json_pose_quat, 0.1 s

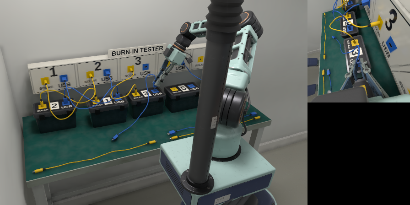R 601 -47 160, 0 54 -84, 100 1 0, 11. Camera -530 473 795, 78 -35 -52, -39 -92 4
{"arm": {"position": [0.601, -0.047, 0.160], "rotation": [0.198, -0.675, -0.683, -0.198], "gripper": 0.011}}

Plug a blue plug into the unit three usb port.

{"arm": {"position": [0.601, -0.047, 0.161], "rotation": [0.196, -0.675, -0.683, -0.197], "gripper": 0.000}}
